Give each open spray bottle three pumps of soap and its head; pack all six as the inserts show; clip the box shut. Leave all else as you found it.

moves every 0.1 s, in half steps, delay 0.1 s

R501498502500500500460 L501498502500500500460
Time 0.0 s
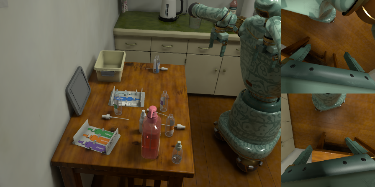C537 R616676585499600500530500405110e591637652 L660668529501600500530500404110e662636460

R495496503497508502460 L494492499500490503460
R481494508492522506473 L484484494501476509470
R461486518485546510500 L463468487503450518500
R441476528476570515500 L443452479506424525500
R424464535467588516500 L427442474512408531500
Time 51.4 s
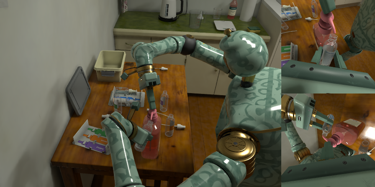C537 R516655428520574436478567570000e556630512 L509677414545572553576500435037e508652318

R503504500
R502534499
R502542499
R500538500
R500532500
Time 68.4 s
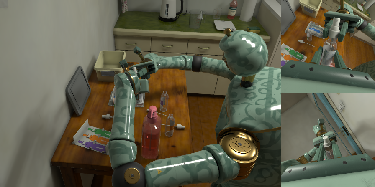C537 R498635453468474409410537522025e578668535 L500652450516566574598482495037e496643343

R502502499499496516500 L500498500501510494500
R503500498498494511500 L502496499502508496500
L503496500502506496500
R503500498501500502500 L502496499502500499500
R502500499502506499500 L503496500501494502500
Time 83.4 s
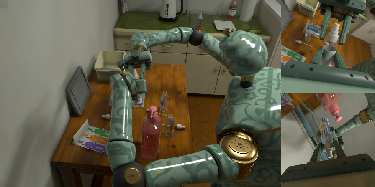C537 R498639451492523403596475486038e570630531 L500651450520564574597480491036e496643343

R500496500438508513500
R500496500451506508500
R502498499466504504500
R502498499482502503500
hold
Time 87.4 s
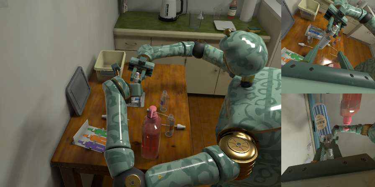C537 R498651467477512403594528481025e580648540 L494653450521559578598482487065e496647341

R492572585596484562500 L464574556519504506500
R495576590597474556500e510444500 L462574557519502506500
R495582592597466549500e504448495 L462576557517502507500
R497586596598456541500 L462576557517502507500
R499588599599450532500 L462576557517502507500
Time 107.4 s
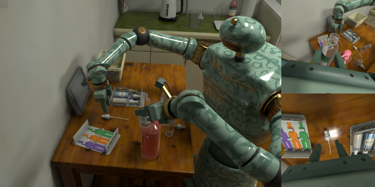C537 R463700479514599499508499600046e503629532 L503644411439557555575519564037e593641345

hold
hold
hold
hold
R503512498
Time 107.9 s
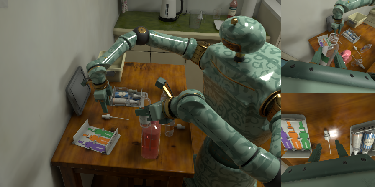C537 R463700479514599499508499600046e503629532 L503644411439557555575519564037e593641345

R505526497
R507546495
R506558498
R504558499
R503546500498500501500
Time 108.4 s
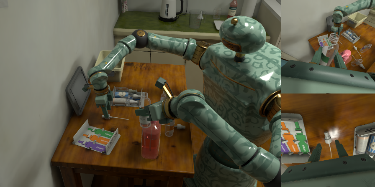C537 R464710478514599500508499600046e501635531 L503644411439557555575519564037e593641345

R502528499
R503514500
hold
R501502502
hold
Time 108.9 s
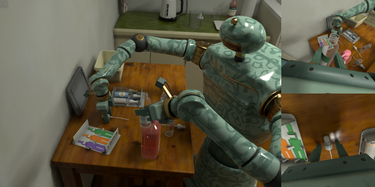C537 R464716478514599499508500600046e501637531 L504644411439557555575519564037e593641345

hold
R501500502500500500475
hold
hold
hold
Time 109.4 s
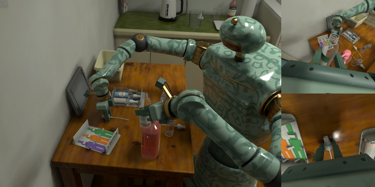C537 R464716478514599499508500600025e501637531 L504644411439557555575519564037e593641345

hold
hold
R500496500
R500486500
R505466497497496500500
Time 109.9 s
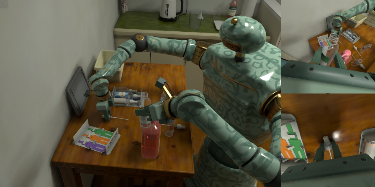C537 R464715478514599499508500600025e501637531 L503644411439557555575519564037e593641345

R510444493492488496500
R523422484481470491500
R536408472468446483500
R551398461454430481500
R557392456443422482500
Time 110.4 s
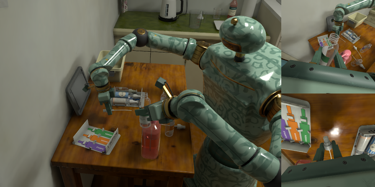C537 R470697474524596488480517597025e503630536 L504644411439557555575519564037e593641345

R559388455433418486500
R559384455427420491500
R559384455422426497500
R557382456418432502500
R556380458415436505500e501506509
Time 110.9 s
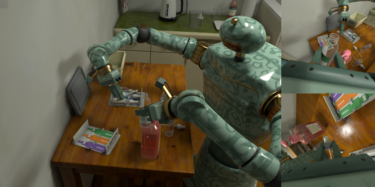C537 R484671463548579461435561545025e504629540 L503644411439557555575519564037e593641345

R552376460411442510500e499508506
R550376459407450515500e499514506
R549374462405458519500e497518502
R548372463402464521500e498518501
R546374465400472525500e495526496
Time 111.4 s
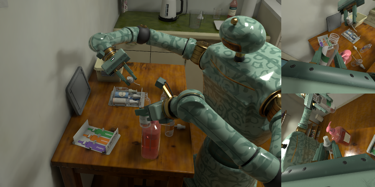C537 R497639453566545440426553458025e504631542 L503644411439557555575519564037e593641345

R543378464403480525500e492528489
R540384464410488522500e492526481
R533406467428494517500e491520477
R521440470454498511500
R509470479475500506500
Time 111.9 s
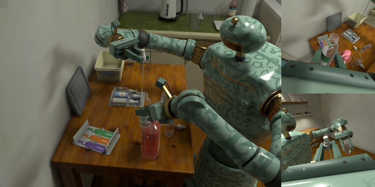C537 R508608444572505431433484428025e502637538 L504644411439557555575519564037e593641345

hold
R503496498
hold
hold
hold
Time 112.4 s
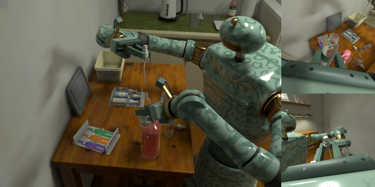C537 R509606442572501431433478429025e502638536 L503644411439557555575519564037e593641345

hold
hold
R501492484499500498500
R499484464498500497500
R499474440495498496500
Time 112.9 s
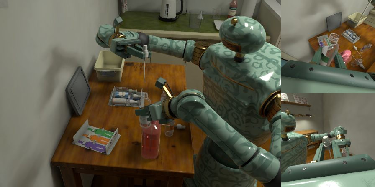C537 R509606441572501431433478429025e502638535 L503644411439557555575519564037e593641345

R498466425494498495500
R499466422493500493500
R499470430494500495500
R497478448497500495500
R498486467498500497500
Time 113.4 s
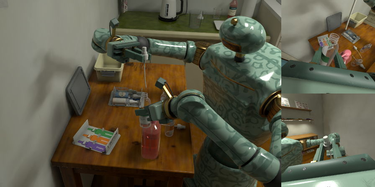C537 R508598423574494433433478429025e501634516 L503644411439557555575519564037e593641345

R500494486
hold
hold
hold
hold
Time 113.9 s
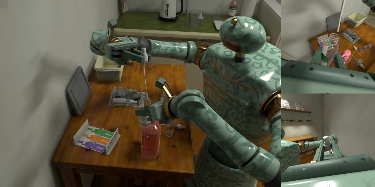C537 R508597419573492433433478429025e502633511 L503644411439557555575519564037e593641345

hold
hold
R500506500
R499512498
R496518501
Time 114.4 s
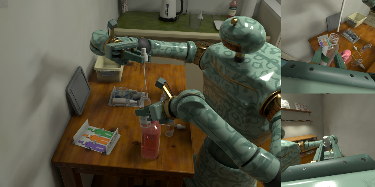C537 R508597419573492433433478429025e502633511 L504644411439557555575519564037e593641345

R497522502
R500534497e497516507
R506546491e498520511
R508562484e497534507
R507572483
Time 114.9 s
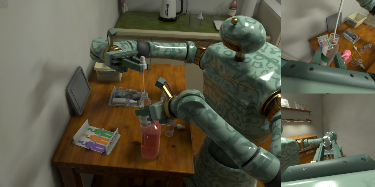C537 R507605418573492433433478429025e501637513 L504644411439557555575519564037e593641345

R507566483
R508550487
R505528494
hold
hold
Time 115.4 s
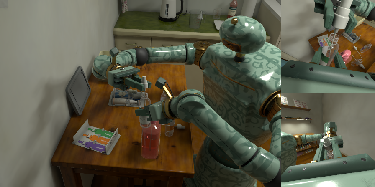C537 R509620414573492433433478429025e501646512 L504644411439557555575519564037e593641345

hold
hold
hold
hold
R504504499493504507500
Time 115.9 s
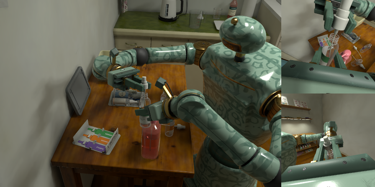C537 R509620414573492433433478429025e501646512 L503644411439557555575519564037e593641345

R506512498486506515500
R506516498483506517500
R506516498485504513500
R503512498490504510500
R502508496
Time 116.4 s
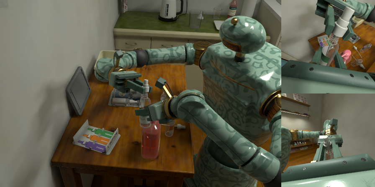C537 R509623413571492431433464435025e500649514 L503644411439557555575519564037e593641345

R499502496
R495500493 L500498500501498502500
R495500493502504496500 L500498500500494503500
R497502495503510490500 L501498502499490506500
R498502497501516487500 L501498502497484507500
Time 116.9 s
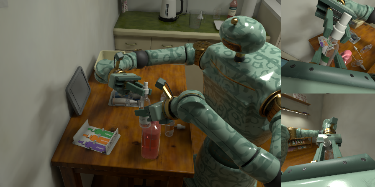C537 R509624412571492430433462437025e501650513 L503644411437556554573519565037e594641345

R498502497498522487500 L501496502499478508500
R498502497498524487500 L500494500498476511500
R497498500498526487500 L500496500498474511500
R497498500498526487500 L500498500498474511500
R497498500496524488500e503514535 L502496499500476510500
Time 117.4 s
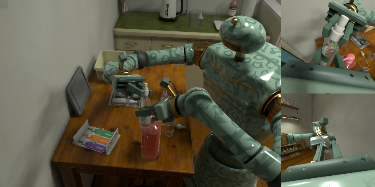C537 R509624411556484419419470450025e501656521 L503644410425552540558524578037e595640344

R497500500499520488500 L502496499499480508500
R499502498505514489500 L503496500499486506500
R499506498512502489500 L502498503498496501500
R500508497516492491500 L503498505499506498500
R503508498514486495500 L503498505499512498500
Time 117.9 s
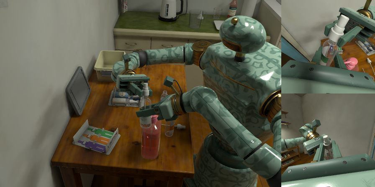C537 R508625411544481412411480459024e501656527 L502644410418549529546527585036e595640344

R503504498509486499500 L503498505500514497500e506494498
R502502499506490501500 L502496503500512497500
R503500500502492503500 L504496502499508498500
R503502500501500502500 L504498502498500501500
R501500502500506497500 L503496500500494503500
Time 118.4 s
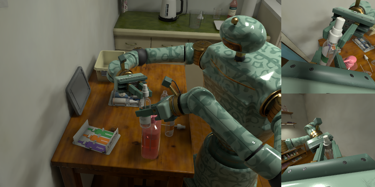C537 R508626411552487415415485450025e500653524 L503644410421550535553526581036e596639344

R501500502500508497500 L503496500500494503500
hold
hold
hold
R500500500500500500514
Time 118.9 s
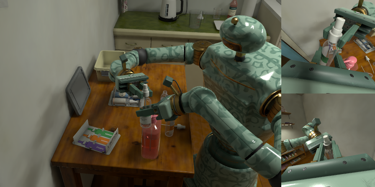C537 R509625411548486414413486453024e501654526 L503644410420550533550527583036e596639344

hold
hold
hold
R501498502503500500500 L501500502
R501500502509500506500
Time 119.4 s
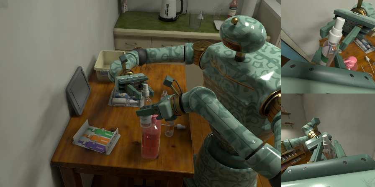C537 R508626411548486414413486453038e501654526 L503644410419549533550527582036e596639344

R501500502518502512500
R503498500532502521500
R503498500547500531500
R501500502554496538500
R500502503556492544500
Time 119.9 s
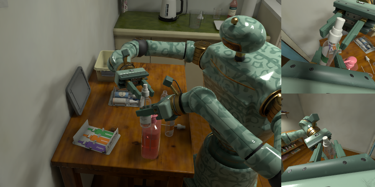C537 R509626411548512413415485450038e501638526 L503644410419549533550527583036e596639344

R499502506554488548500
R499500506552484552500
R501500504549476558500
R502500503544466565500
R502500503536456570500e568424419
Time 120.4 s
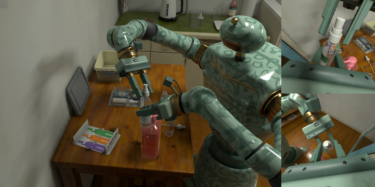C537 R508627412538569438431477432038e510610512 L503644410419549533550527583036e596639344

R501500504528446573500
R501500504520436572500
R501498502511432563500
R500498500505444545500
R501500502501462526500
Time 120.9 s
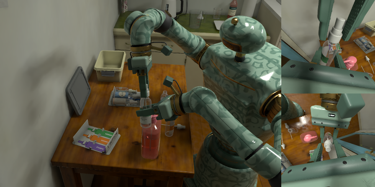C537 R507627413507594467491468406038e524596497 L503644410419549533550527583036e596639344

R501500502499480513500
hold
hold
hold
R500504500500500500482
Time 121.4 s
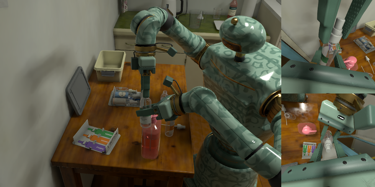C537 R507627413501595468512468406038e524595498 L503644410419549533550527583036e596639344

R499508498500504497500
R499506498501522492500
R502504499501544484500
R502502499501570477496
R502504499501592470500
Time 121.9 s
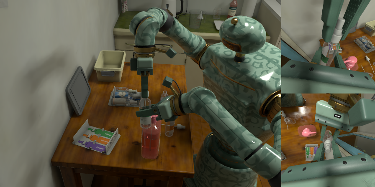C537 R507628413502595469496469405024e524596497 L503645410420550533550526583036e596639344

R502504499500602466500
R502504499502604464500
R502502499502606464500e509492499
R500502497500606466500
R500502497500606466500
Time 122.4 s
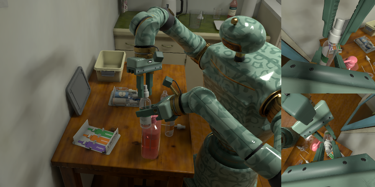C537 R507628413502595469418484445024e526594497 L503645410420550532550527582036e596639344

R500504497500606466500
R499504498501606467500
R499502498501606467500
R499502498501606467500e513488498
R499504498501606467500
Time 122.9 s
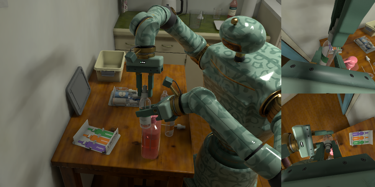C537 R507628413503595469407514535024e527593497 L502644410419549533550527583036e596639344

R499504498503606466500
R499502498503606466500e502500499
R499502498503606466500
R499504498503606466500
R499504498500606466500e498500501
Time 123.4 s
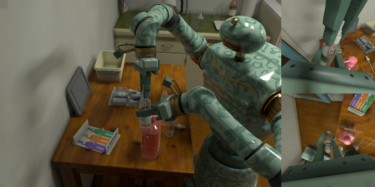C537 R507628412502595469481531593024e529591497 L502644410420550532550526583036e596639344

R499504498501606467500
R498504501502606464500e494504502
R500502500502604464500
R499504498500606466500
R499504498501606467500e498502501
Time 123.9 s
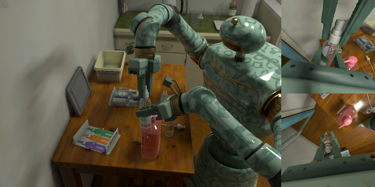C537 R507629412502595469571520567024e529591497 L502645410420550532550527582036e596639344

R499504498501606467500
R499504498501602467500
R499502498500586473500
R500502500500562480500
R500504500500534490500
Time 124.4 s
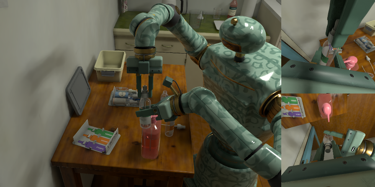C537 R507629412502595469599493486024e530590496 L503644410419549533550527582036e596639344

R499504498499514498500
hold
hold
R500504500500498503510
R500504500500478510509
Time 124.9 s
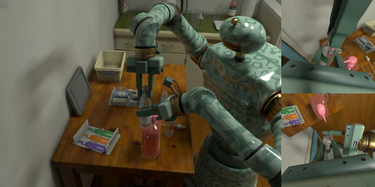C537 R507629412502595468595488472024e531590496 L503644410419549533550527582036e596639344

R500504500500454517500
R500498500499422526500
R501498502497400534500
R501498502498388538500
R501498502499386540500
